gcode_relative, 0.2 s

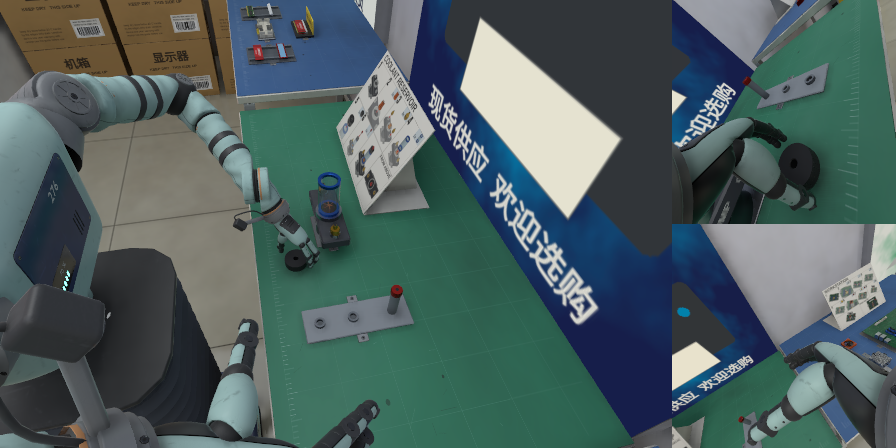R 363 -303 528, 44 75 -48, 70 -63 -33, 81, tips 13 -10 103, 18 89 104, 3 90 105. L 408 183 34, 1 0 -100, -78 63 0, 72, tips 13 3 105, 20 -82 105, 5 -82 105. Base. Camera 352 -412 801, 17 65 -74, 98 -22 3

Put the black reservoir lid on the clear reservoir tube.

T2 G91 G1 X-0.3 Y-0.3 Z-7.4 A0.0 B0.0 C0.0 S72.4
